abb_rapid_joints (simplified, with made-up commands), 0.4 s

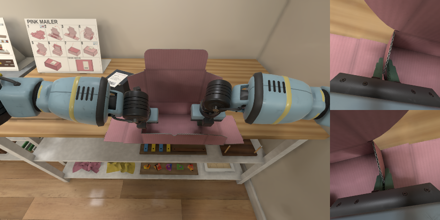R joints 116 36 -100 105 -112 75 -105, 544 -150 22, 29 -1 -96, -3 -100 0, 2. L joints 121 24 -109 104 -121 69 -92, 556 78 18, 45 -1 -89, -2 -100 0, 12. Torso joints 386. Base. Head 0 47. Camera 199 -1 469, 68 0 -73, 0 -100 0
T_ROB_R: MoveAbsJ [115.6,35.6,-99.6,105.1,-111.8,74.9,-104.6], v10, fine, tool0;
T_ROB_R: g_MoveTo 2.3;
T_ROB_L: MoveAbsJ [121.0,24.1,-109.4,104.2,-120.8,68.7,-91.5], v10, fine, tool0;
T_ROB_L: g_MoveTo 12.2;
Set_torso [385.9];
Set_base [0.0,0.0,0.0];
Set_head [0.0,47.0];

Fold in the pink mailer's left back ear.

T_ROB_R: MoveAbsJ [115.6,35.4,-99.6,104.7,-111.9,75.0,-104.5], v10, fine, tool0;
T_ROB_R: g_MoveTo 0.0;
T_ROB_L: MoveAbsJ [119.8,23.9,-110.6,103.7,-122.4,68.3,-91.0], v30, fine, tool0;
T_ROB_L: g_MoveTo 0.0;
Set_head [-0.1,46.9];
